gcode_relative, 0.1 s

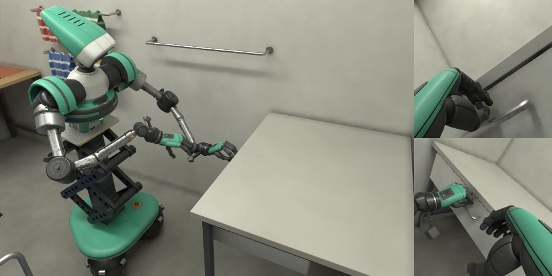R 539 7 237, 15 27 -95, 80 54 27, 60, tips 15 10 125, 21 84 126, 4 84 125, -12 85 121, -28 86 109. L 712 191 140, 90 -2 -44, -44 1 -90, 0, tips 13 -41 122, 23 -53 126, 4 -52 125, -12 -51 122, -27 -53 109. Base. Camera 1194 -956 976, -41 76 -50, 89 46 -4

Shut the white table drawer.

T1 G91 G1 X0.0 Y0.0 Z0.0 A0.0 B0.0 C0.0 S60.0
T2 G91 G1 X-10.7 Y0.1 Z2.5 A0.0 B0.3 C0.0 S0.0
T2 M100 (thumb) -0.6 5.4 1.6
T2 M100 (index) 0.1 -3.9 0.6
T2 M100 (middle) 0.4 -2.6 -0.3
T2 M100 (ring) 0.0 -2.4 0.0
T2 M100 (little) -0.9 -2.7 0.0
